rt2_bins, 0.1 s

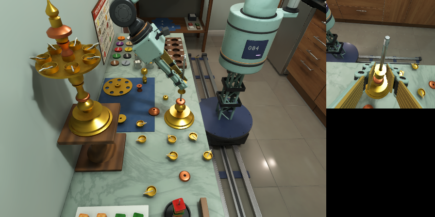R 527 -468 225, 6 62 -78, 99 -10 -1, 32. Camera 1197 -564 726, -71 2 -70, 3 100 1

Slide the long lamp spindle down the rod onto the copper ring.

0 128 128 119 128 128 128 255
